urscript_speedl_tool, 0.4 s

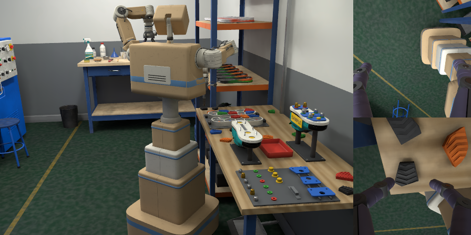R 175 598 2239, 0 100 -1, -7 -1 -100, 55, tips 0 -36 146, 0 36 146. L -200 266 2440, 0 100 0, 83 0 -56, 126, tips 0 75 146, 0 -74 147. Base. Camera 649, -1 30 95, 100 2 0

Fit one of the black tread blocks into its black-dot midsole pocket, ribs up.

speedl(in_tool([-0.005, -0.012, 0.040, 0.00, 0.00, 0.00]), a=5) # right
rq_move(144) # right
set_thumb([0.000, 0.000, 0.000]) # right
set_index([0.000, 0.000, 0.000]) # right
speedl(in_tool([0.000, 0.002, -0.001, 0.00, 0.00, 0.00]), a=5) # left
rq_move(0) # left
set_thumb([0.000, 0.000, 0.000]) # left
set_index([0.000, 0.000, 0.000]) # left
set_base([0.000, 0.000, 0.000])
